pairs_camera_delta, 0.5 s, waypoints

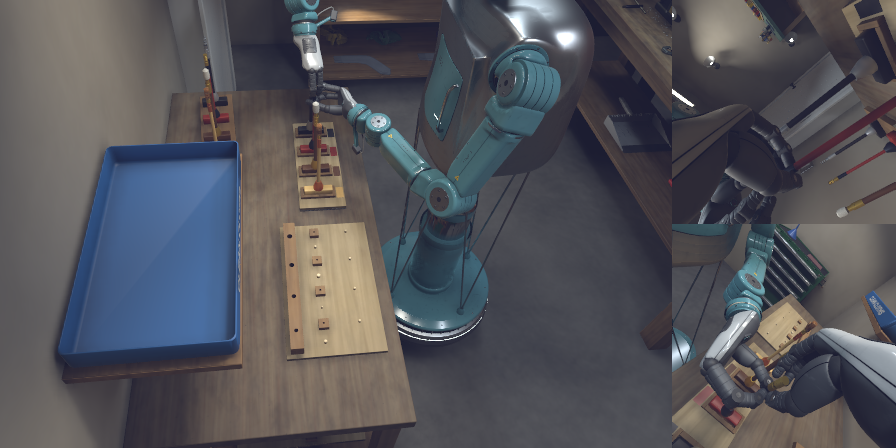R -60 -367 1410, -3 63 78, 17 77 -62, 18, tips 15 30 125, 24 63 125, 6 63 125. L -66 -351 1452, -99 -14 7, -16 82 -54, 0, tips 12 -25 125, 20 -39 111, 5 -41 110. Base. Camera 1104, 4 -63 -77

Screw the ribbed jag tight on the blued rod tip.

R: position x=+0 y=+1 z=-2 rotation rx=+2.2 ry=-40.5 rz=-49.2 grip=+1 thumb thumb_x=+0 thumb_y=+0 thumb_z=+0 index index_x=+0 index_y=+0 index_z=+0 middle middle_x=+0 middle_y=+1 middle_z=+0 | L: position x=+0 y=+1 z=-1 grip=+1 thumb thumb_x=+2 thumb_y=-20 thumb_z=-5 index index_x=-2 index_y=+8 index_z=-6 middle middle_x=+2 middle_y=+6 middle_z=-5 | base forward=+0 left=+0 turn_left=+0.0
